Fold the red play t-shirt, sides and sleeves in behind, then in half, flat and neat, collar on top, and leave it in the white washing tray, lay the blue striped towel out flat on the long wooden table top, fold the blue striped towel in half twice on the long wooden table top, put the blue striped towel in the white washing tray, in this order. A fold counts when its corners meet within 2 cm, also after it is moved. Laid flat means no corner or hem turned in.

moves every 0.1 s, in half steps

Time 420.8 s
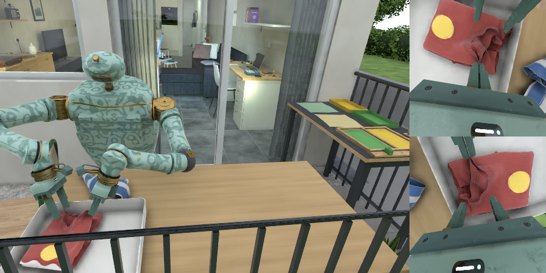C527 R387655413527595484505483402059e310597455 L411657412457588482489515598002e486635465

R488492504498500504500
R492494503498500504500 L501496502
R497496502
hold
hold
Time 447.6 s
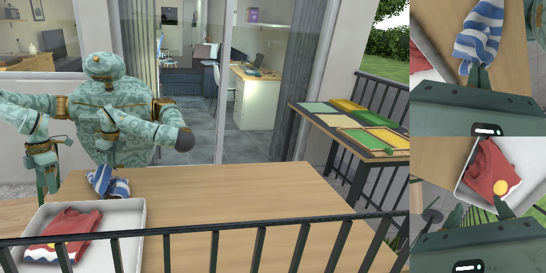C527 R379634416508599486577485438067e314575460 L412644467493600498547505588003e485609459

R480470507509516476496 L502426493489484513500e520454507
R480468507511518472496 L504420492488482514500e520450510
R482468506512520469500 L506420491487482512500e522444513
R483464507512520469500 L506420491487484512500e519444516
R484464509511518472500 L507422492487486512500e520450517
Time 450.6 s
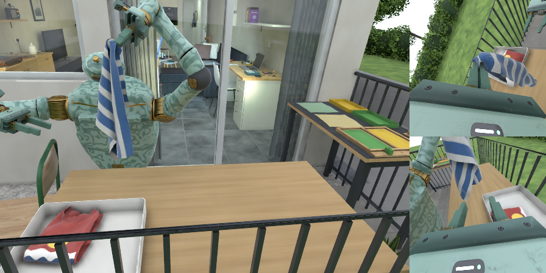C527 R371594444595531497499494400050e268601492 L433527454464547419477579556003e498557487

hold
hold
hold
hold
hold
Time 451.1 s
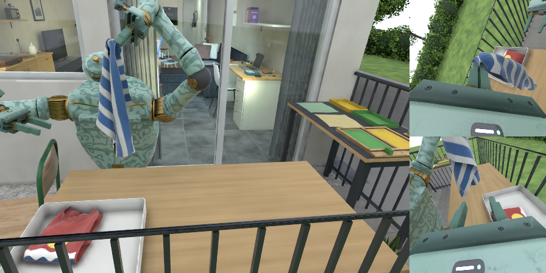C527 R371594444595531497499494400050e268601492 L433527454464546419477579556003e498557486

hold
L500498503498500501500
hold
hold
hold
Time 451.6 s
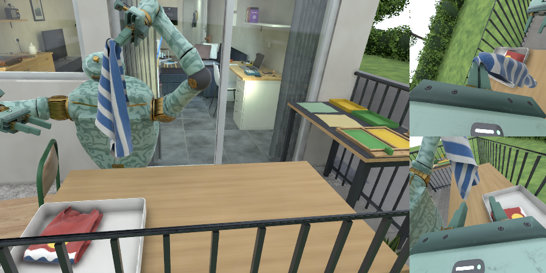C527 R371594444595531497499494400050e268601492 L433527454463546419476580556003e498557486

B500502500
B499507500
B498515500
B497522500
B496529501
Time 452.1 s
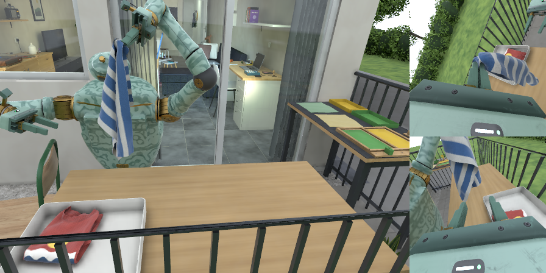C527 R378594445595530497499494400050e274601493 L440527455464546419476580556003e504557487

B495536501
B495542500
B494547500
B493552501
B492555501
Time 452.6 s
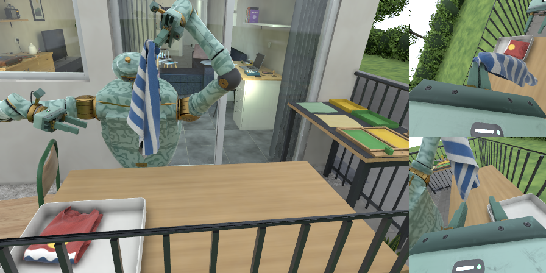C527 R403594449595531497499494400050e297601496 L465527459464546419476580556003e527557492

B492559501
B492562501
R501500502 B492563501
B492562500
B492562500
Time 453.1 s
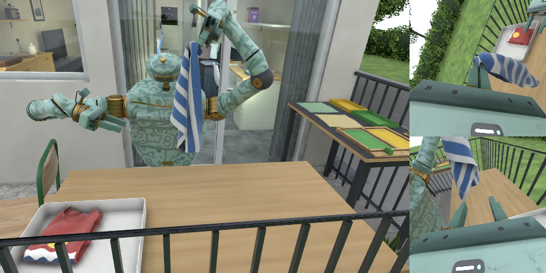C527 R436594455595531497499494400050e330601502 L498527465464546419476580556003e560557498

B492561501
B492559501
B492556501
B493551501
B494547500
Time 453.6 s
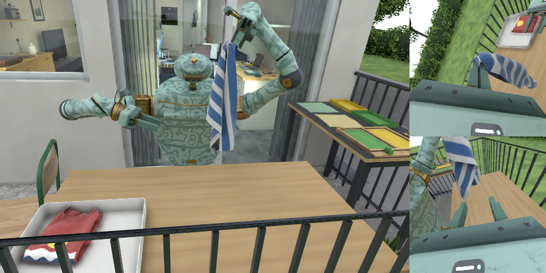C527 R466594460595531498500493400050e361601507 L528527471464546419476580556003e591557503

B494541500
B495535500
B496529501
B497522501
B498514500
